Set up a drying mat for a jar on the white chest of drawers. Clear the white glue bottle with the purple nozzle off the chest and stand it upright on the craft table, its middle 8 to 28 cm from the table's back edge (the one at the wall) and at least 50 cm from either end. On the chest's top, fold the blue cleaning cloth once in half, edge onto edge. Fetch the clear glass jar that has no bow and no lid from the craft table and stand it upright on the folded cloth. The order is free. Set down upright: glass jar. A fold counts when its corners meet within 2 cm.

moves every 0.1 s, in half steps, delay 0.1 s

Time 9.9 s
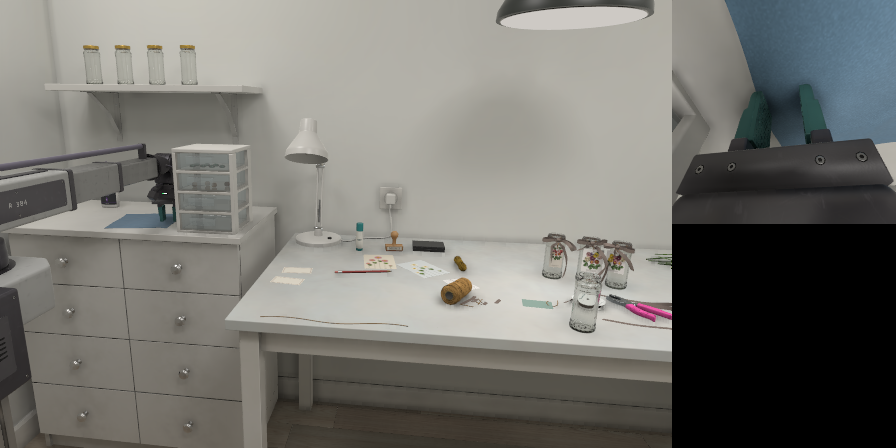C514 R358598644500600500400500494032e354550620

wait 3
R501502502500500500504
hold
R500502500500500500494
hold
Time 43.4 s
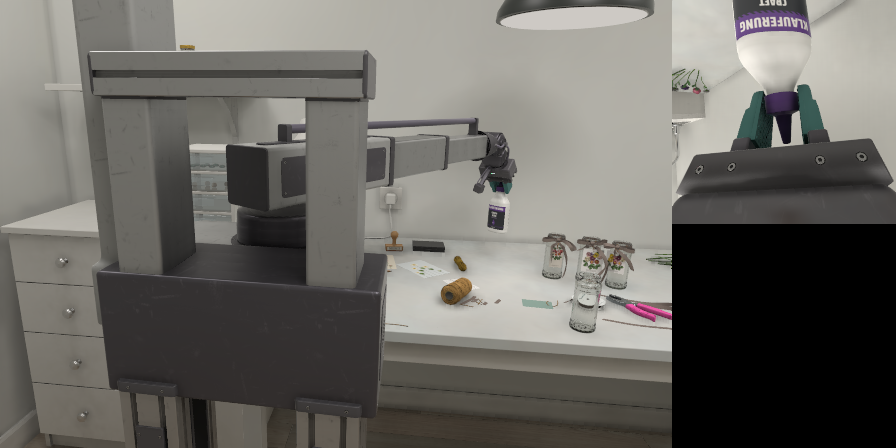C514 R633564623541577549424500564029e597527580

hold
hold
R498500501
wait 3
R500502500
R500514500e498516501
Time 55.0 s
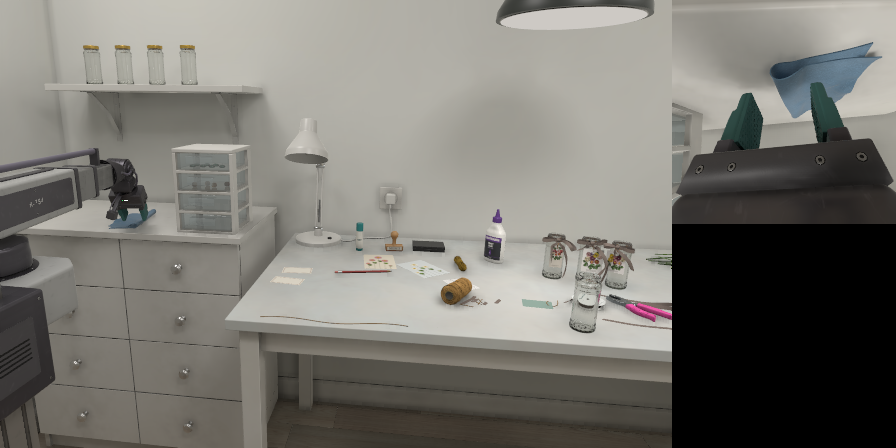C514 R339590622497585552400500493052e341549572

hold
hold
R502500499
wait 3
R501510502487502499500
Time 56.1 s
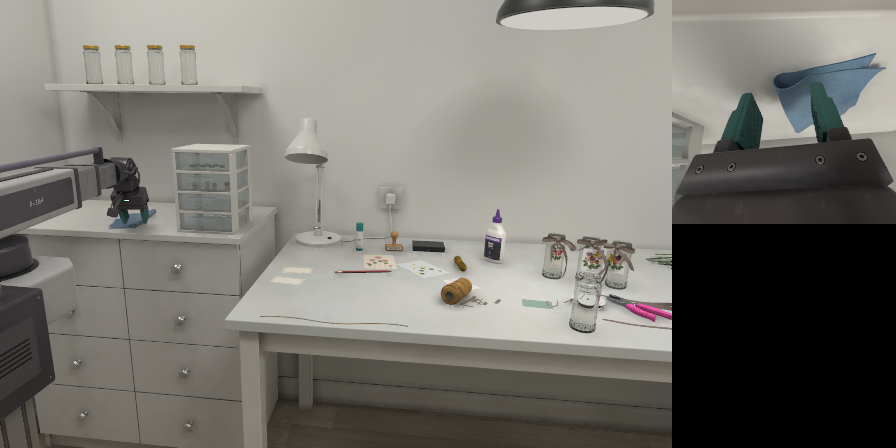C514 R340594622497592538400500494052e341549577

R498518501464500498500
R500514500464500498500
R500510500464500498500
R500506500466500497500
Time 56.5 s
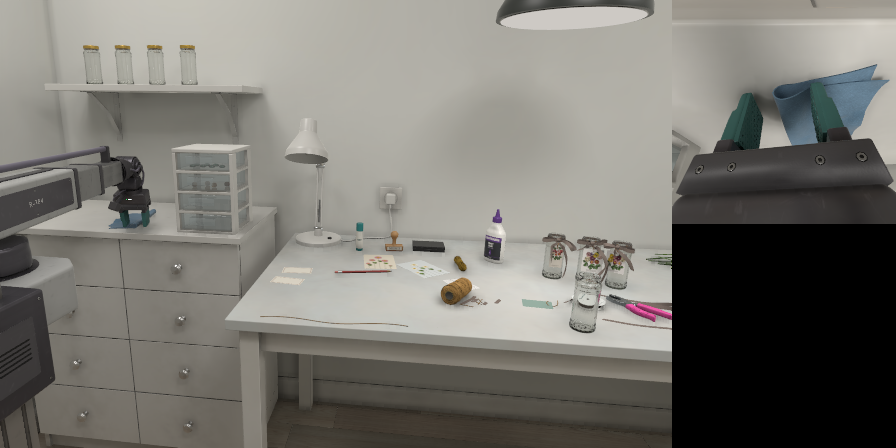C514 R339597622499599513400500494052e340549591

R500502500472500497500
R500500500482500499500
hold
hold
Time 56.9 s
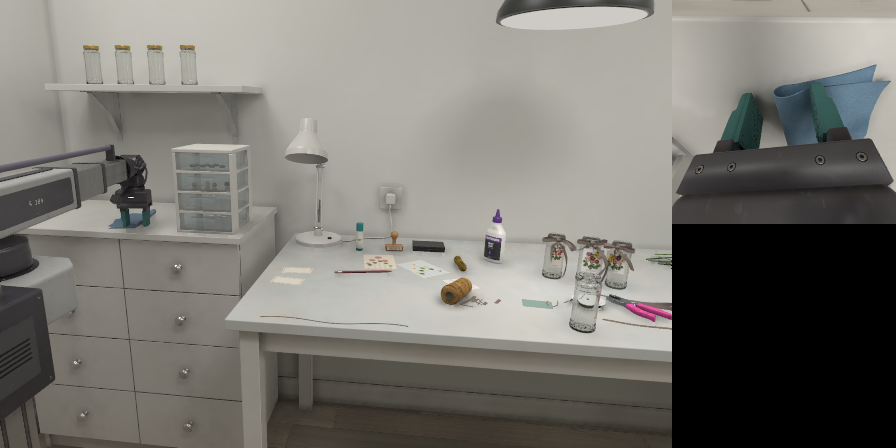C514 R339597622500600500400500494052e339549597

R500500500500500500490
hold
hold
hold
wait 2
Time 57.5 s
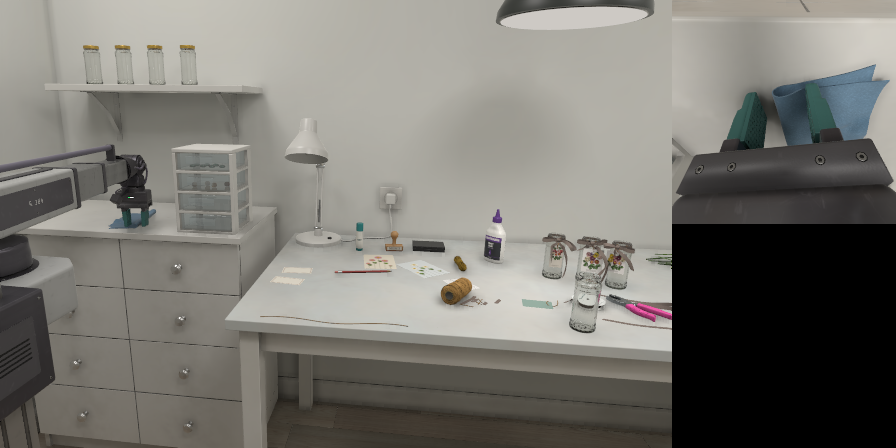C514 R339597622500600499400500494042e339549597

R500500500500500500490
hold
hold
hold
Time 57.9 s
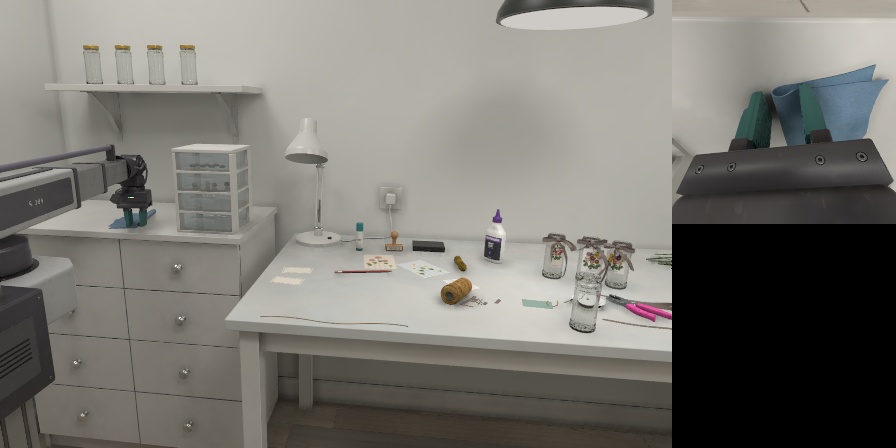C514 R339597622500600499400500494032e339549597

R500500500500500500490
hold
hold
hold
R500500500500500500491
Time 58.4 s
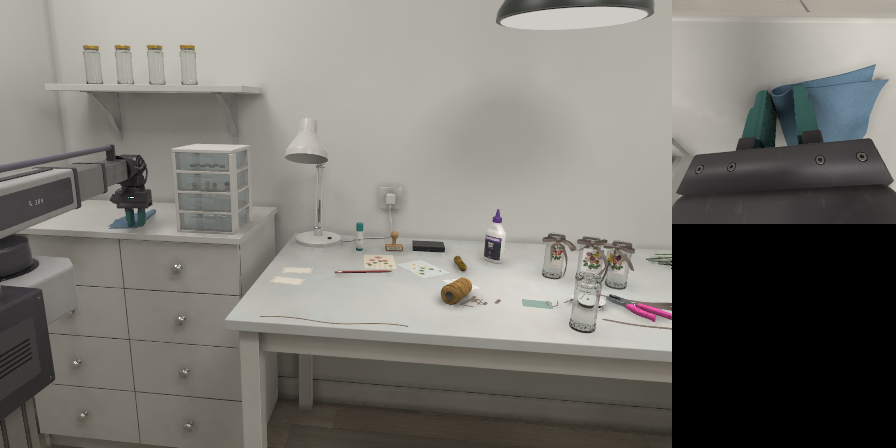C514 R339597622500600499400500494022e339549597

hold
hold
hold
R500500500500500500493
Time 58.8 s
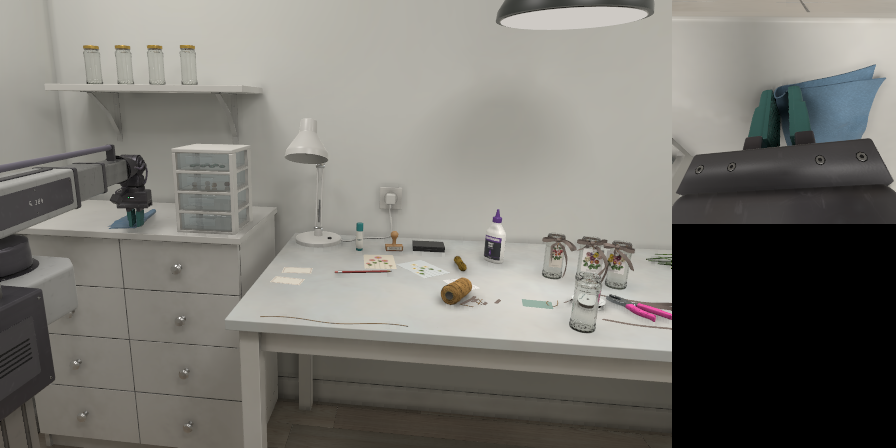C514 R339597622500600499400500494013e339549597

R500500500500500500493
hold
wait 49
R500500500501500508500
R500500500501500517500
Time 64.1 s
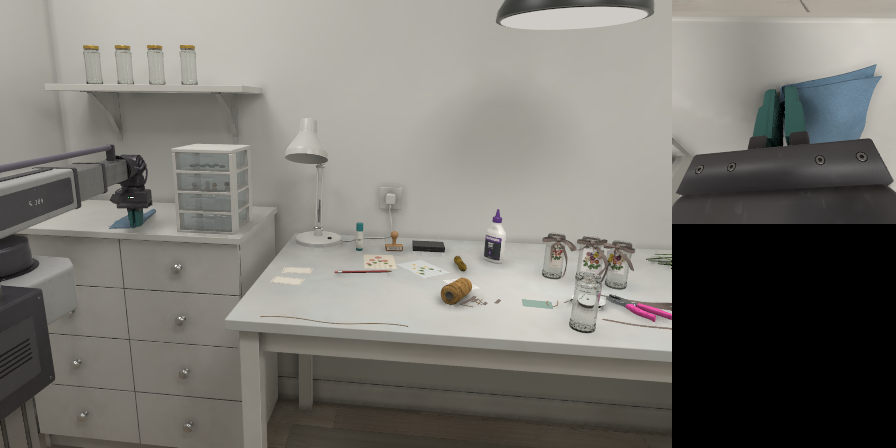C514 R339597622500600499400500494007e339549597

R500498500500500522500
R500496500499500522500
R500494500499500522500
R502494499500500520525
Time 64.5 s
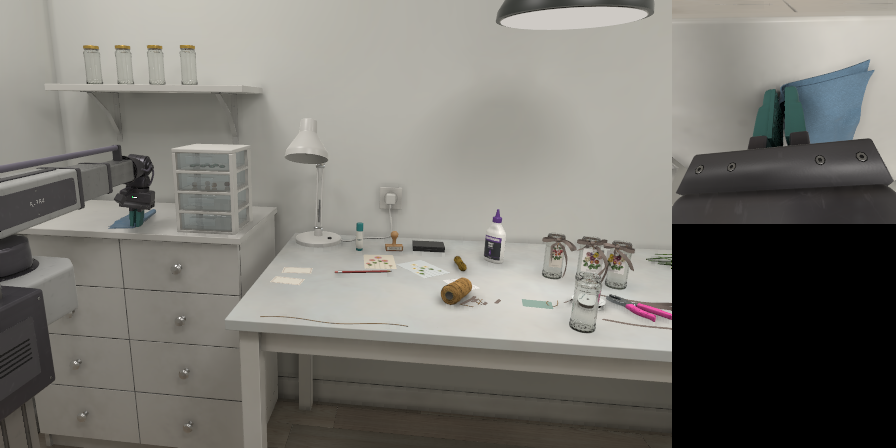C514 R339597622486599499401486494007e344549597

R500496500499500513500
hold
hold
hold
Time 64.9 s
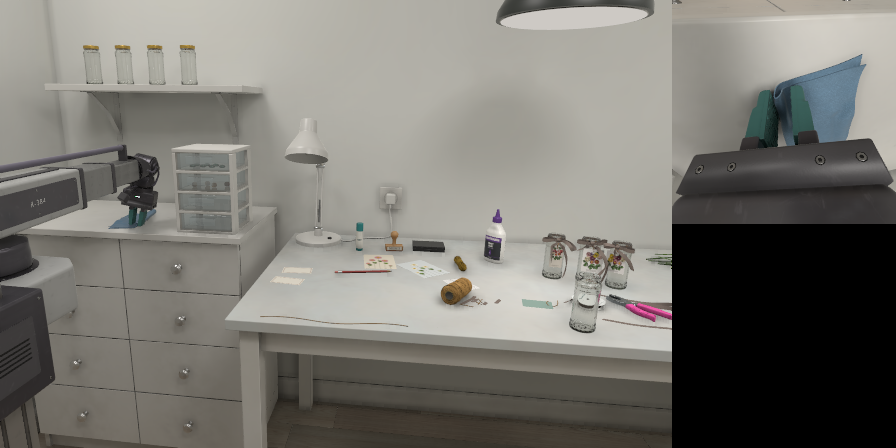C514 R339596622479598499403479494022e348549598

hold
R500500500503500501500
R500500500511502500500
R502500499522502500500
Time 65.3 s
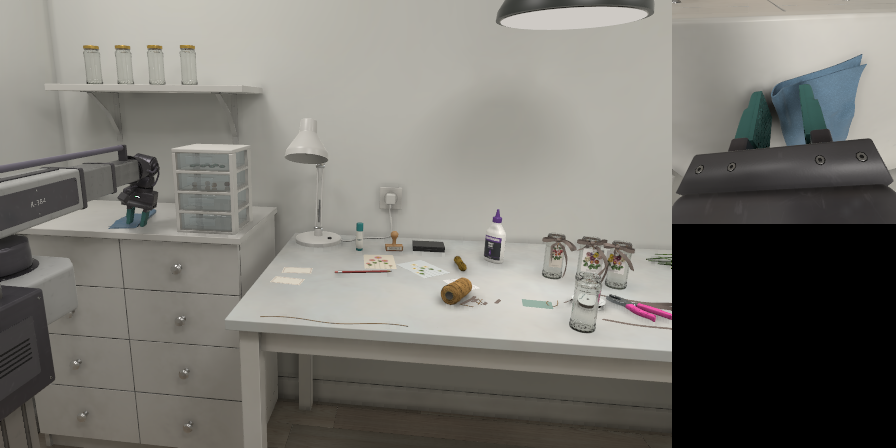C514 R339596622478598501403478494032e348549597

R501496497529502501500
R501494497531504502500
R501490497532504499500
R502488495532504499500
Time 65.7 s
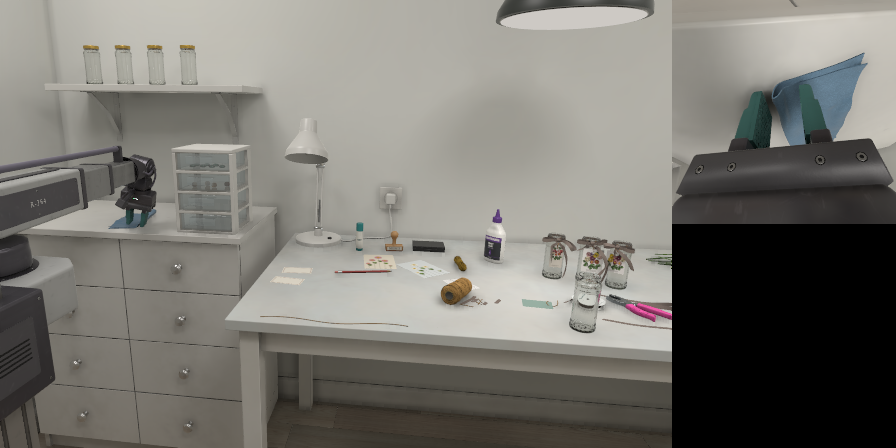C514 R340596622478596518403479492032e349549589

R501486487532504497500
R503484477533504495540
R505482465531506491540
R509482455530506489540
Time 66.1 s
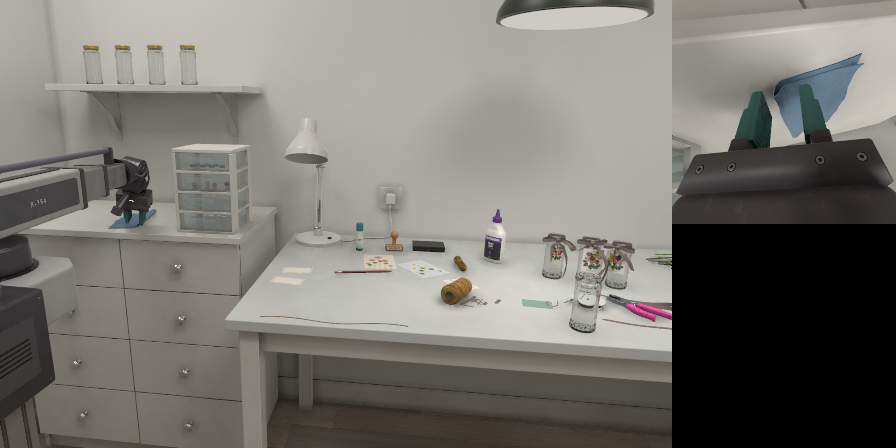C514 R340593619481590539402484490032e348549577

R520484446526510489540
R536488437519514488536
R563496429507520491500
R586502422497524493500
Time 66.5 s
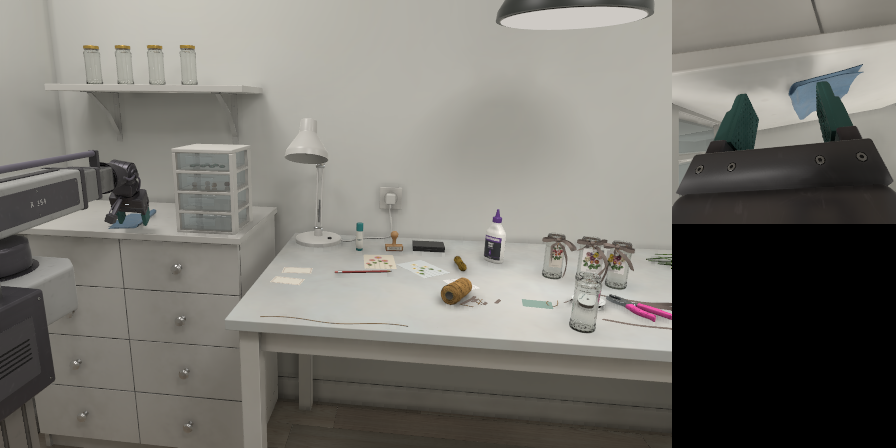C514 R345590608491584553400492496067e347549559

R600506418493528494500
R604506417491530495500
R604506417493532494500
R600506418493530494500
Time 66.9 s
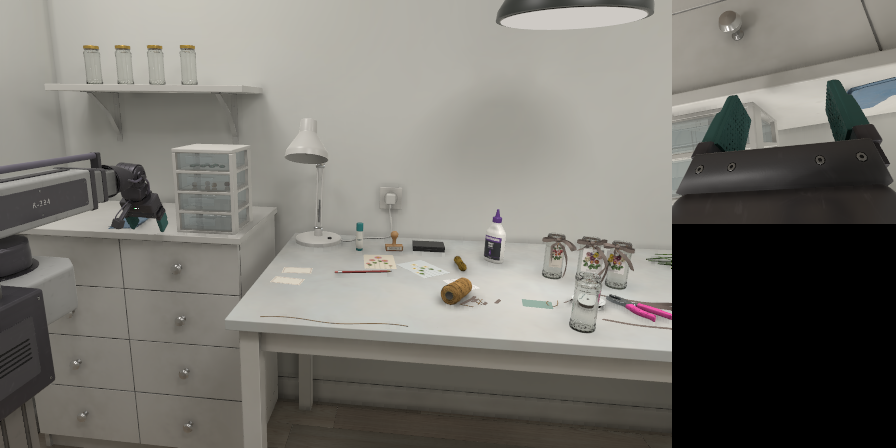C514 R364591592504586550401496514080e356549545

R587504428495526493500
R572502443496522495500
R542502467
R518502486
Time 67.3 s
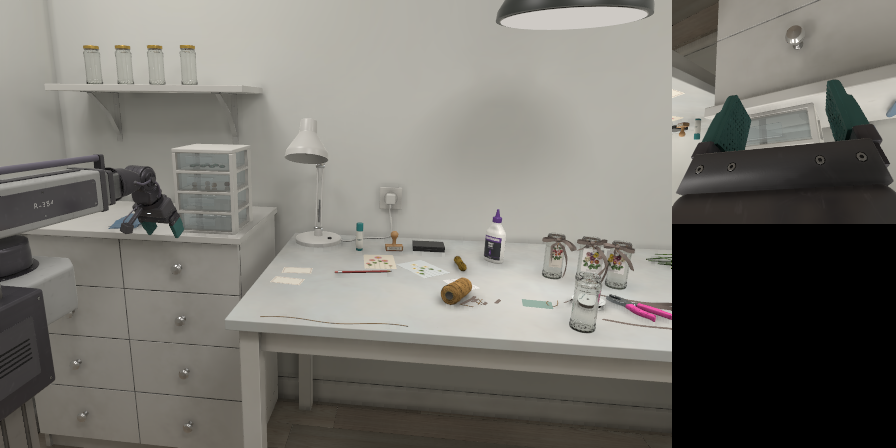C514 R380591580514587547405499530080e364549534

hold
hold
hold
hold
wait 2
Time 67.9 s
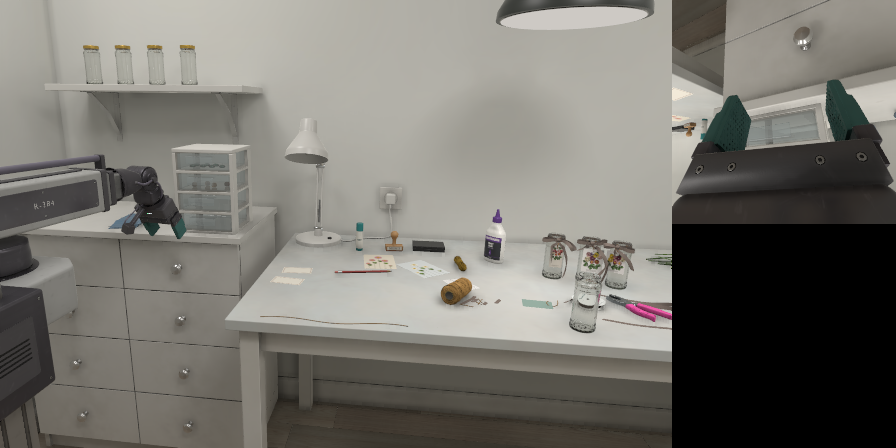C514 R381591579515588546405500531080e365549533

hold
B500498500
B500493500
B501485500
B501477500
B501470500
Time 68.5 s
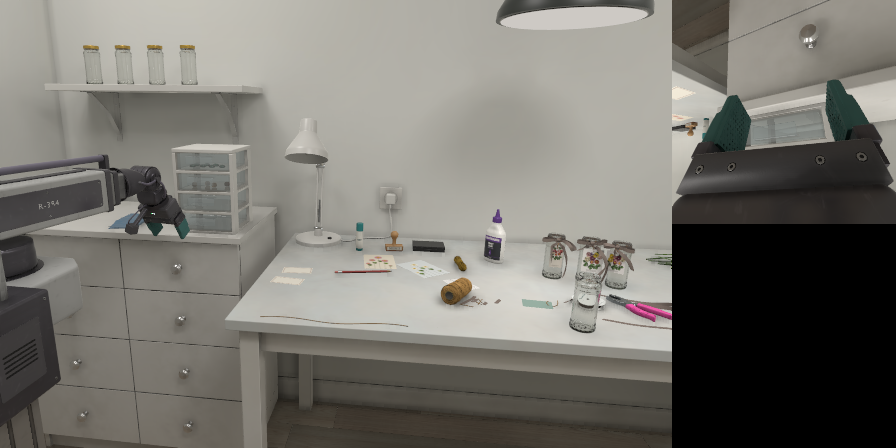C514 R384591578515588546405500531080e368549532

B501463500
B502456499
B502450499
B502444499
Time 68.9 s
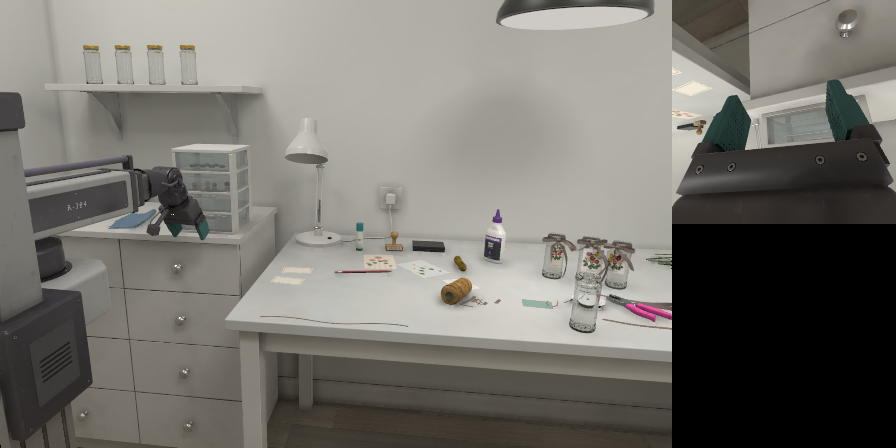C514 R403592576515588546405500531080e388549530

R500500500 B502439500
B503435500
B503431500
B503429499
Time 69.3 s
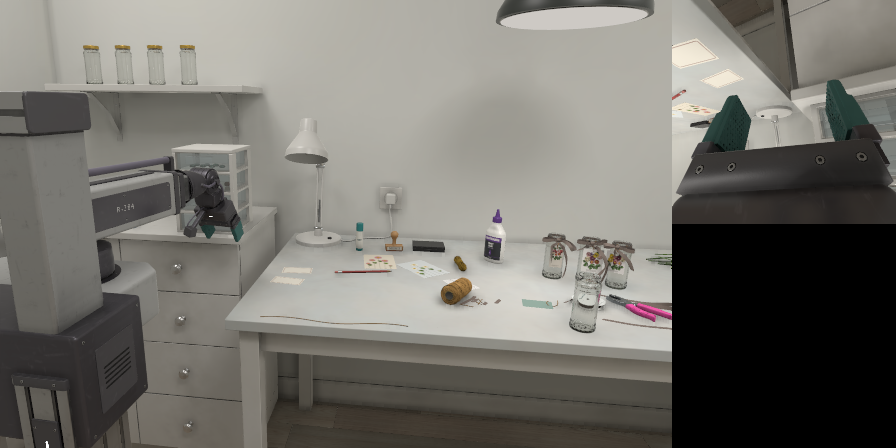C514 R426591573515588546405500531080e407549527

B503426499
B503425499
B503425499
B503425499
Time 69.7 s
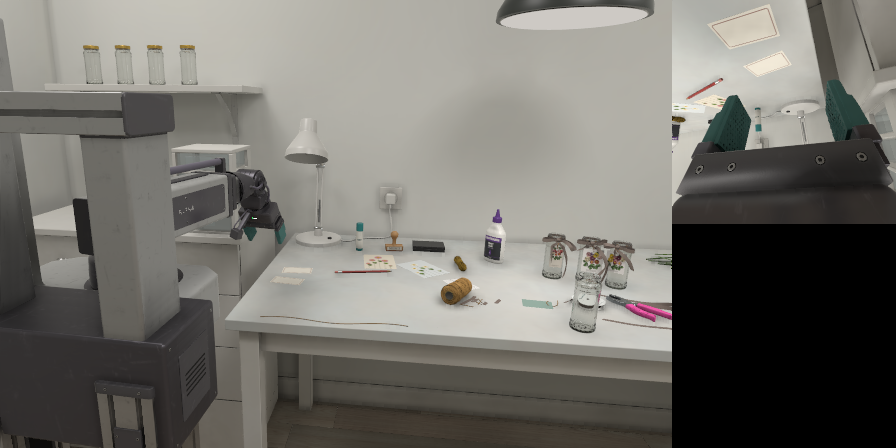C514 R457591569515588546405500532080e437549523

B503426500
B503429500
B503432499
B503435499
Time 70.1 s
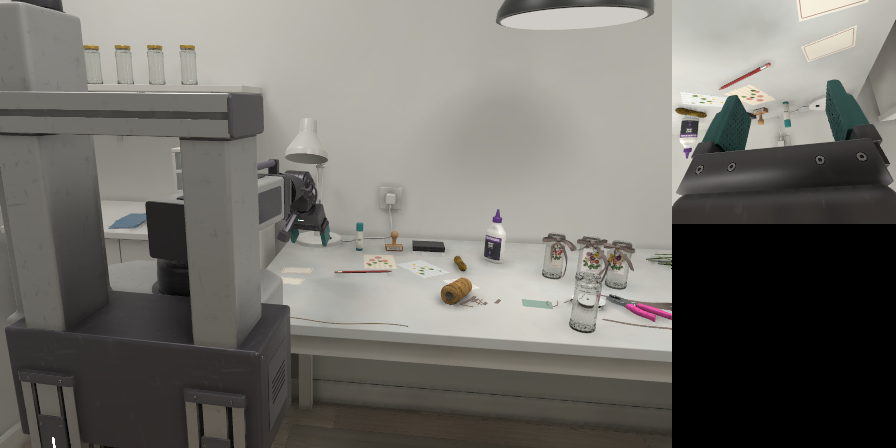C514 R491591564515588546405500532080e475549518

B503439499
B503444500
B502450500
B502456500
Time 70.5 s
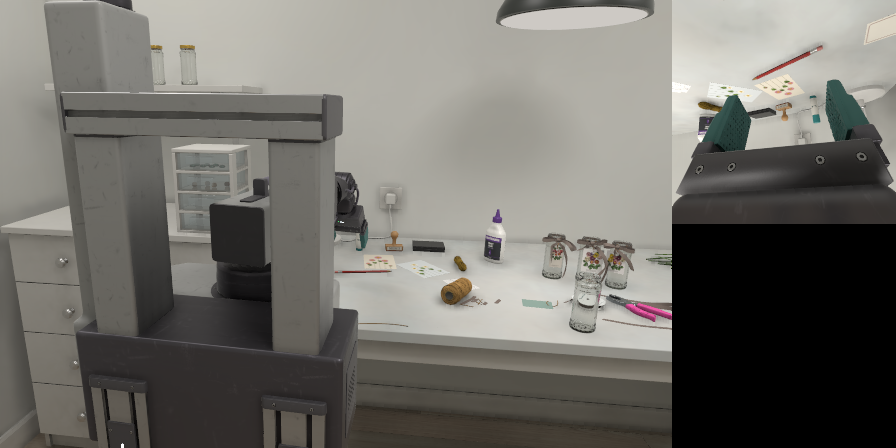C514 R515592561515588546405500532080e499549515

B502463499
B502470500
B501478500
B500486500
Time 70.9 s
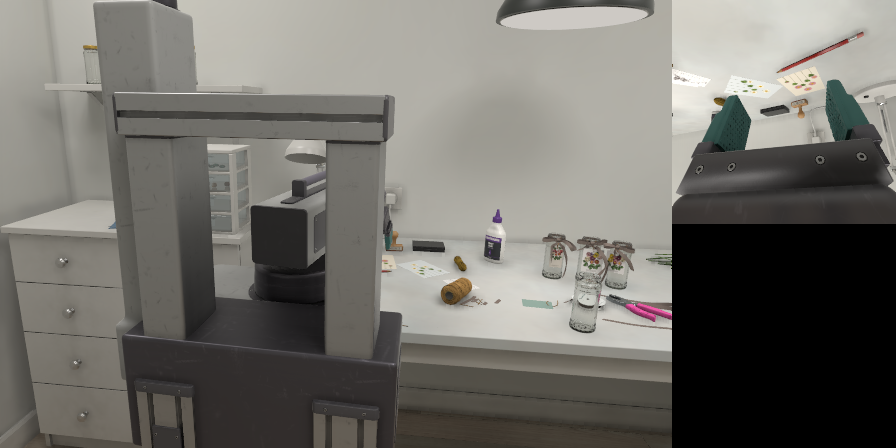C514 R527591560515588546405500532080e510549514

B500494500
hold
hold
hold
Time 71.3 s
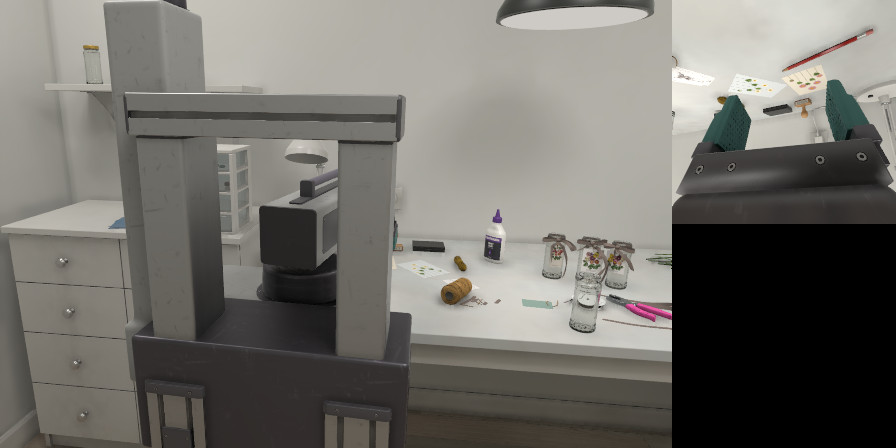C514 R529592559515588546405500532080e514549513

hold
hold
R525502483499506503500
R551504462495512504500
R579506441494520507500
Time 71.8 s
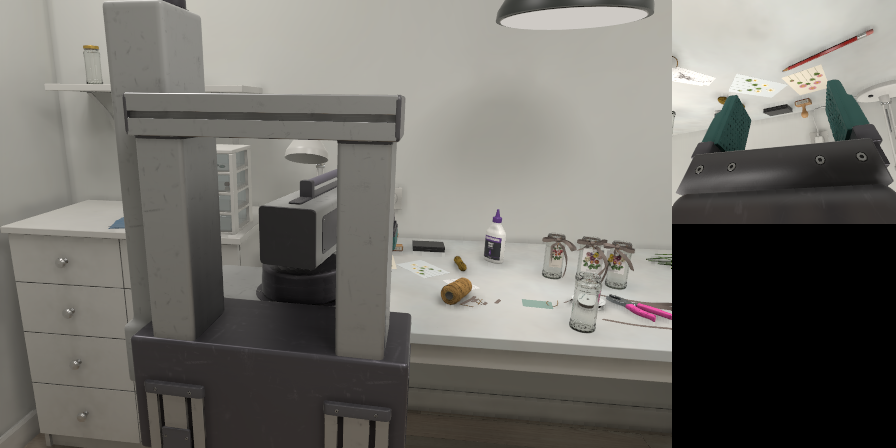C514 R530592559515588546406499533080e514549513

R594506431494524507500
R604506424492528508500
R607508421492528506500
R609508420492530506500
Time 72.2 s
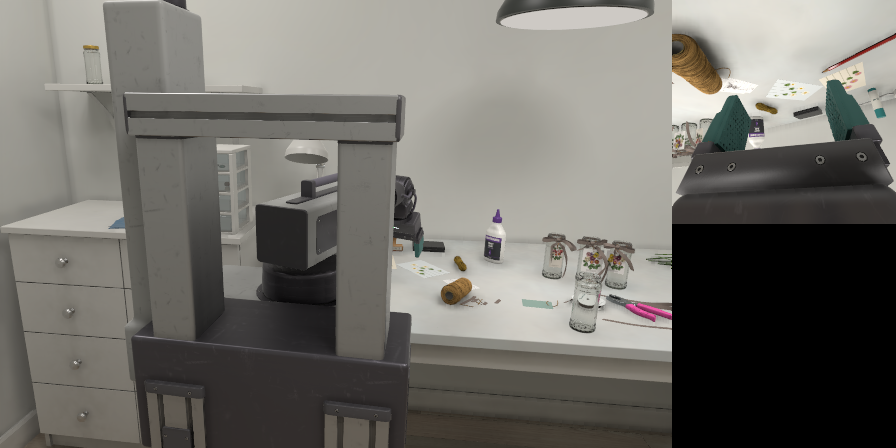C514 R547593546517590540411496546080e526549505

R607506421493530505500
R607506421493530505500
R607504421493528503500
R609504420491528504500
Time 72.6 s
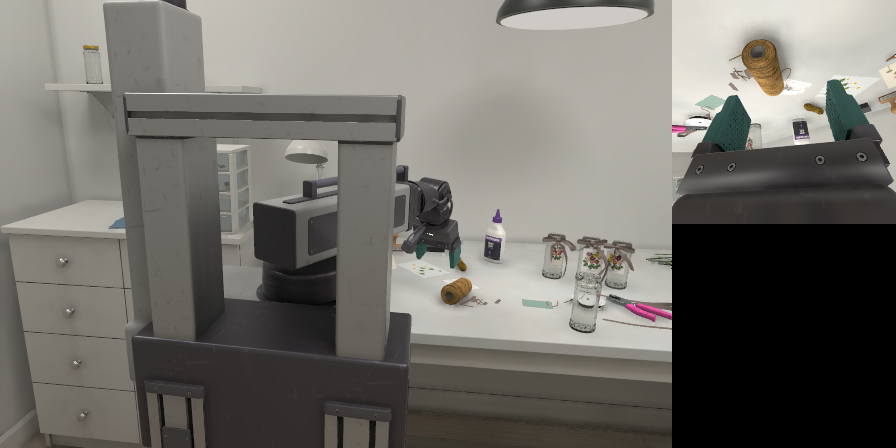C514 R567594531520592533422495562080e541549497

R609504420493530503500
R609504420493530503500
R609504420494530501500
R609504420494530501500
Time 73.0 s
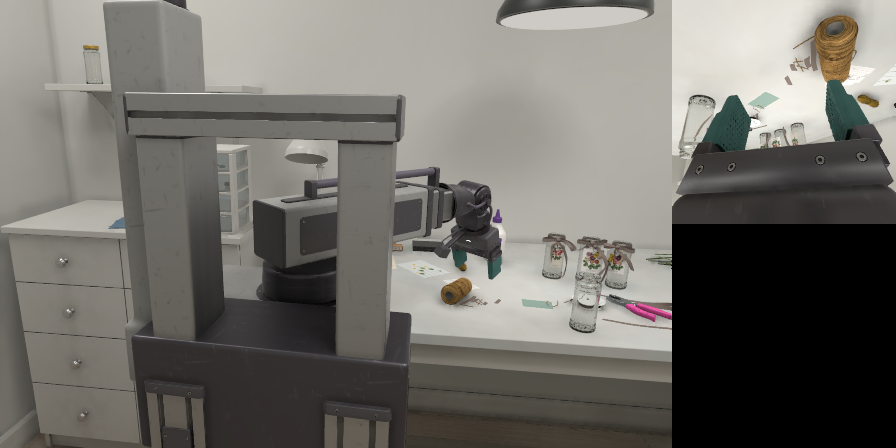C514 R588595516522594525435495576080e557549489

R609502420494532501500
R606502423494530501500
R601500427494528501500
R583502440496522500500
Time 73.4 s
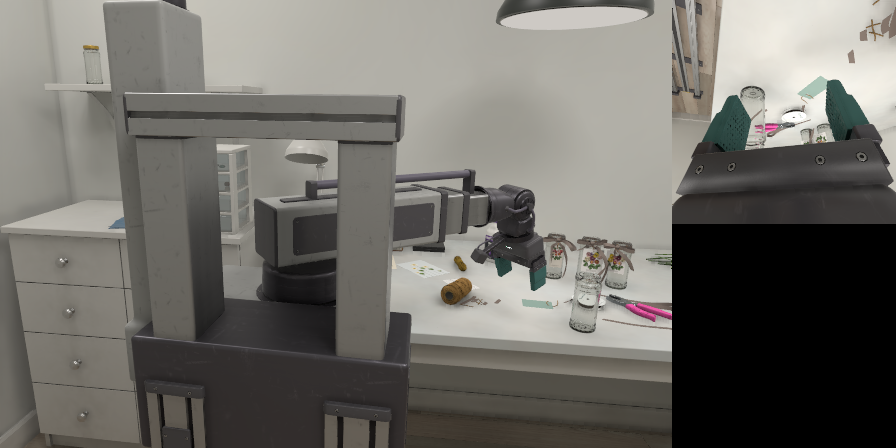C514 R608595501525595517451497587080e574549481

R561500454496518500500
R533500475
R513500490
hold
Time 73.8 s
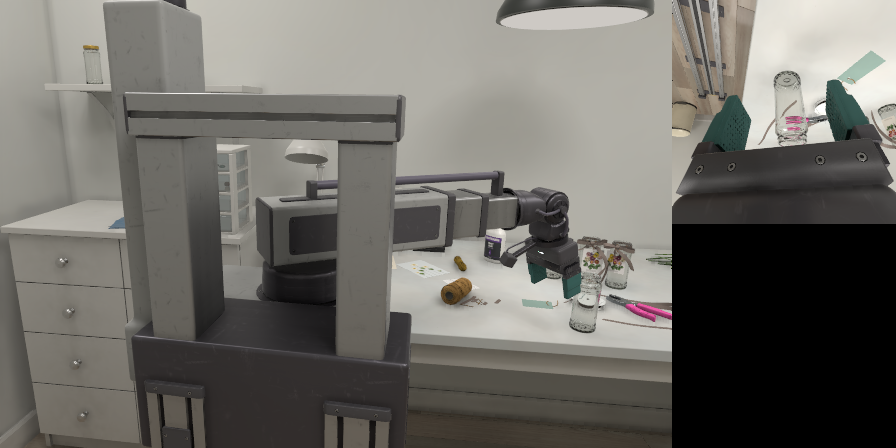C514 R621595492527596512462499593080e585549477

R500500500499500498500
hold
hold
R501504502
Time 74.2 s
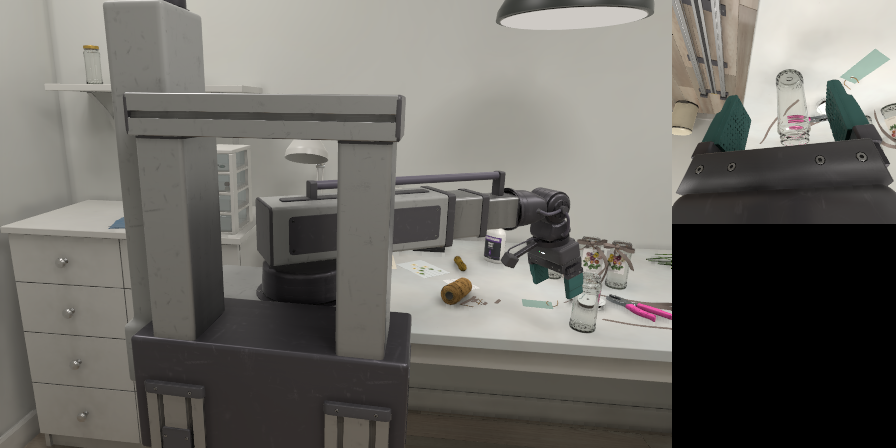C514 R621595491527596511462500593080e585549477

R501514502e500514500
R500522500e500522500
R500520500e500520500
hold
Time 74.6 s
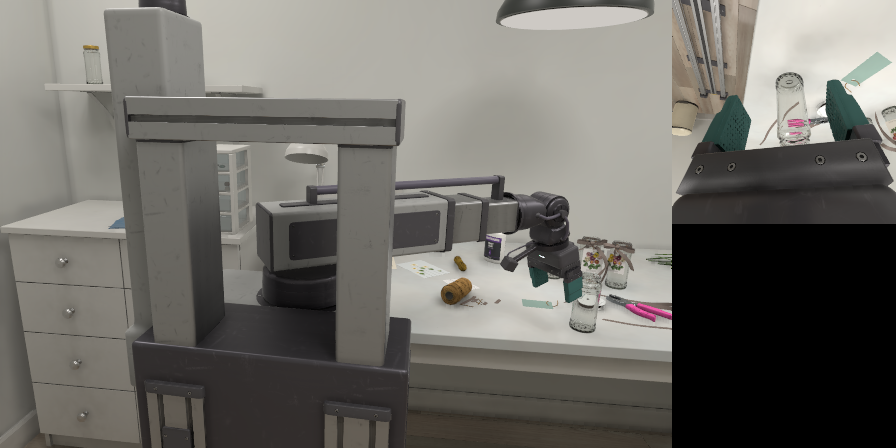C514 R621598491528595511462500593080e585551477

hold
hold
hold
R516504506499500507500
R534506513495500513500
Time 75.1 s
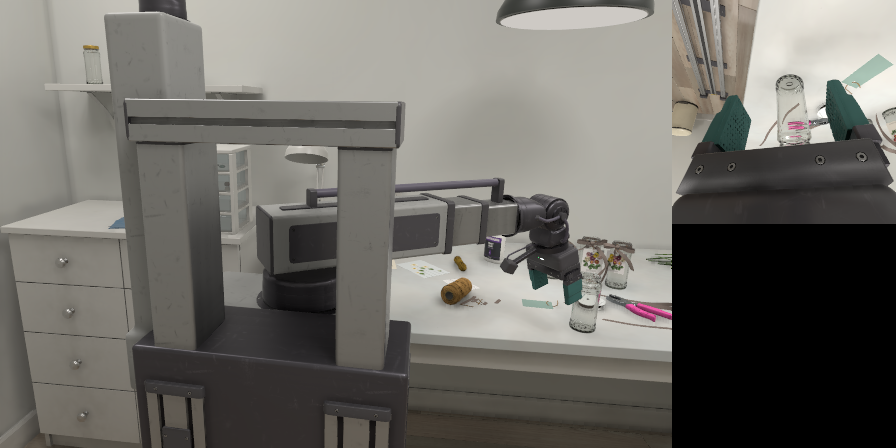C514 R621599492527596511462500593080e585552477

R547508519493500518500
R550508520493500518500
R548506520493500518500
R550504520493500518500
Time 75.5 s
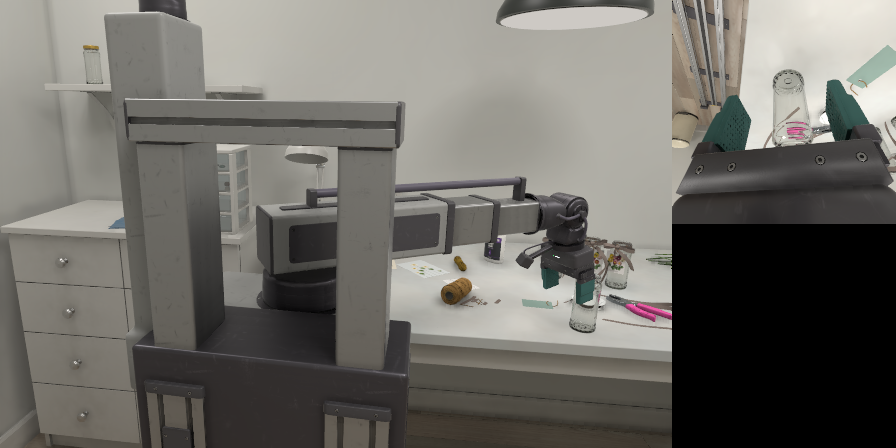C514 R630600495516598507462500593080e597552481

R548504520493500518500
R547502519492500517500
R543502518494500516500
R534502513495500513500
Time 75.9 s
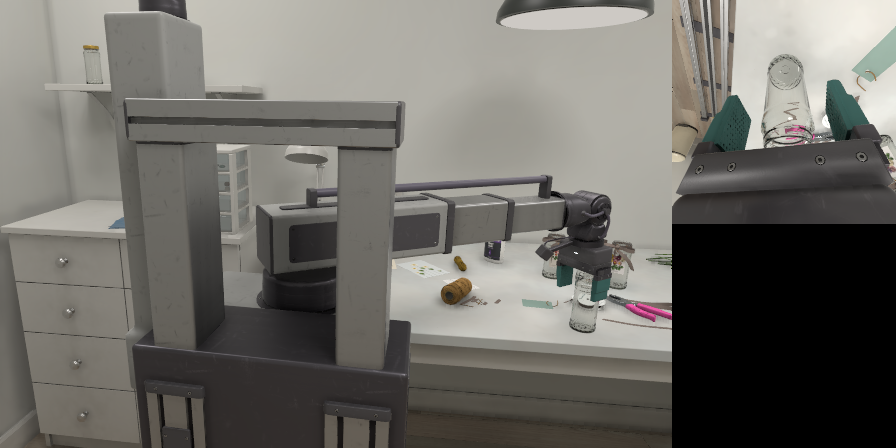C514 R639601499504600502462500593080e612552488

R518502507
R508500503
hold
R500500500500500500460
R500500500500500500460
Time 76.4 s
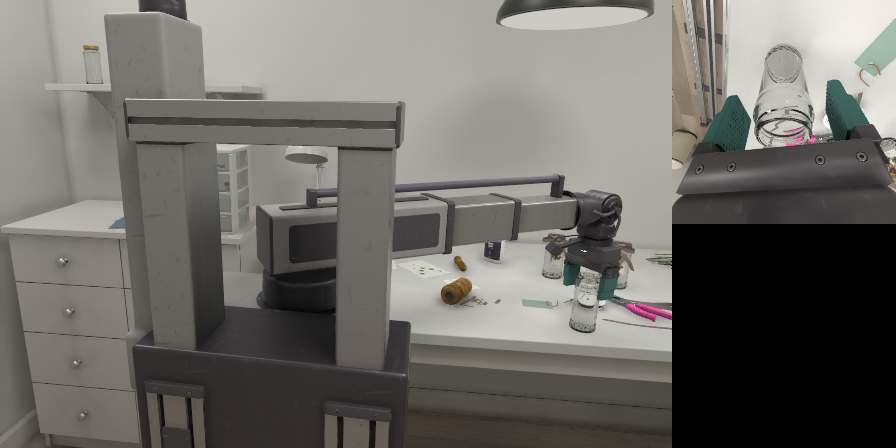C514 R643601500500600500462500593080e620552491

R500500500500500500460
hold
hold
R500500500500500500460
R500500500500500500460
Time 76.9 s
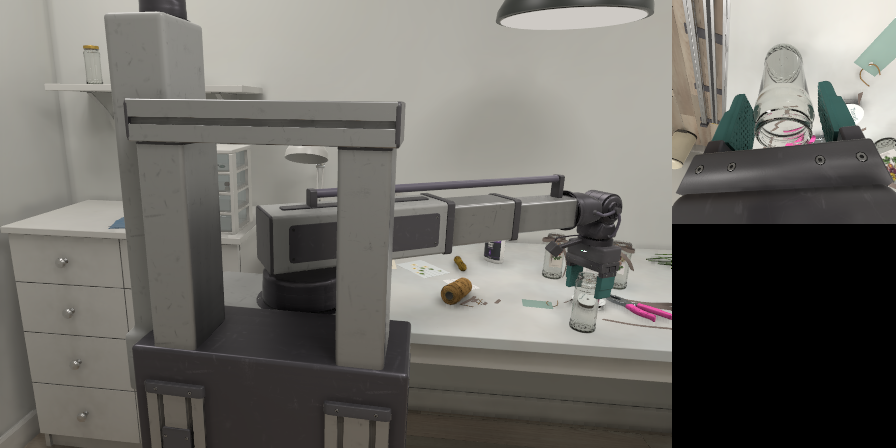C514 R643601500500600500462500593061e620552491

R500500500500500500460
R500500500500500500490
R500500500500500500490
R500500500500500500490
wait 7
R498500501
hold
hold
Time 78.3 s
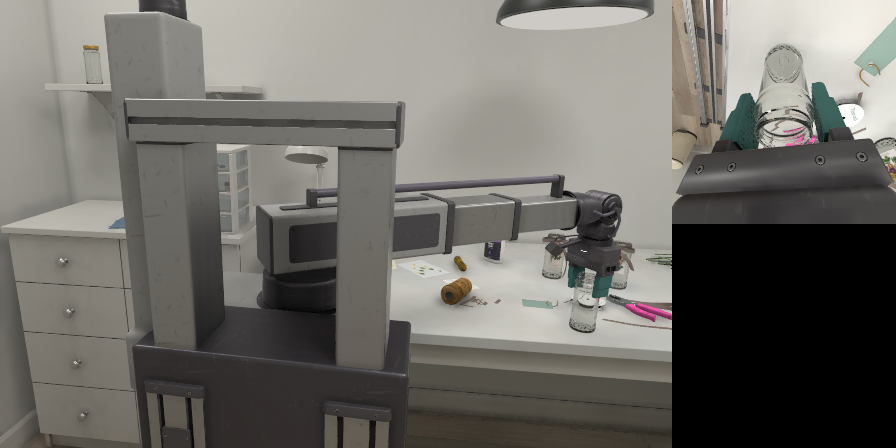C514 R642601500500600500462500593054e619552491

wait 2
R500492500e500492500
R500480500e500480500
R500462500e500464500
R500448500e500454500
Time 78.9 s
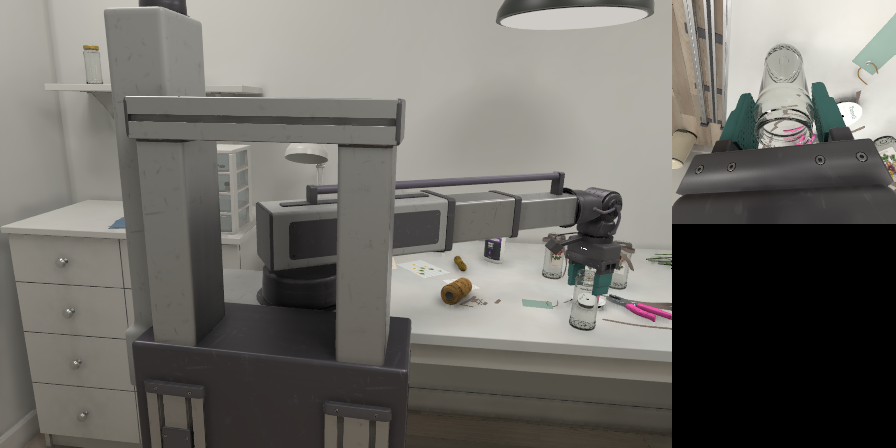C514 R642599500500600500462500593054e619551491

R500436500e500448500
R500434500e500450500
R500436500e500450500
R500436500e500450500
